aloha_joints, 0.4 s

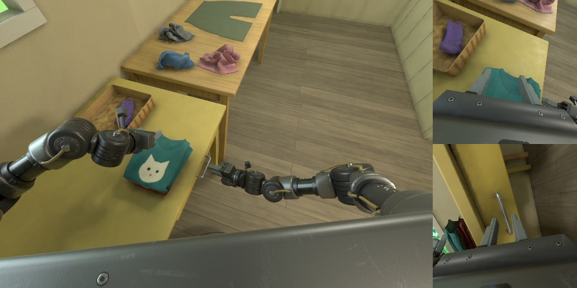R joints 34 27 -101 82 23 -7 138, 470 -26 727, 54 73 -42, -25 -33 -91, 28. L joints 43 42 -56 125 -58 -63 112, 534 192 948, 72 -19 -67, -26 -96 0, 59. Torso joints 802. Base. Head -6 57. Camera 119 -7 1484, 54 -5 -84, -10 -100 0
[0.742, 0.739, -0.980, 2.179, -1.008, -1.099, 1.961, 0.54, 0.602, 0.475, -1.758, 1.424, 0.397, -0.115, 2.404, 0.26, 0.802, 0.000, 0.000, 0.000, -0.100, 1.001]

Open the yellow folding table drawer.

[0.742, 0.739, -0.980, 2.179, -1.008, -1.099, 1.961, 0.54, 0.598, 0.376, -1.729, 1.277, 0.364, -0.076, 2.430, 0.26, 0.802, 0.000, 0.000, 0.000, -0.098, 1.000]
